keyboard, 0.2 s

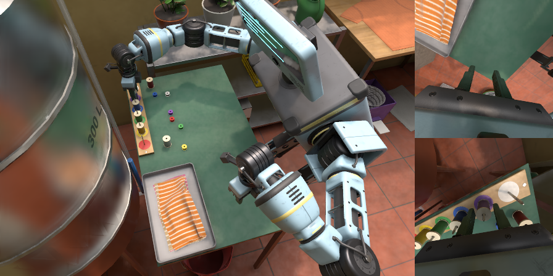R -315 935 877, 0 100 1, -3 -1 100, 41. L 118 819 352, 0 100 0, 80 0 60, 40. Base. Camera 983, 0 82 57, 100 0 0

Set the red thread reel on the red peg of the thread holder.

R> r13
